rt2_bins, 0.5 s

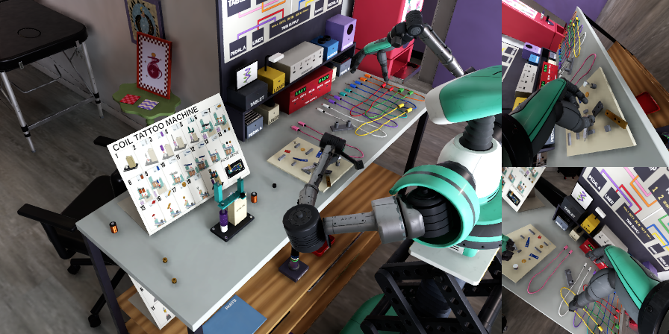R 470 -262 1198, 0 0 -100, 99 17 0, 96, tips 15 -12 123, 21 106 124, 4 106 125, -13 107 122, -28 104 102. L 456 -29 950, 35 1 -94, -13 99 -4, 16, tips 15 -25 125, 15 -68 125, 7 -43 74, -10 -41 66, -22 -39 59. Base. Camera -138 1040 1950, 50 -57 -65, -75 -66 0

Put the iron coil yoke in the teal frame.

0 128 128 128 128 128 128 0 128 128 128 128 128 128 128 128 128 128 128 128 128 128 128 128 128 111 129 129 130 212 128 128 128 128 128 128 128 128 128 128 128 128 128 128 128 128 128 128
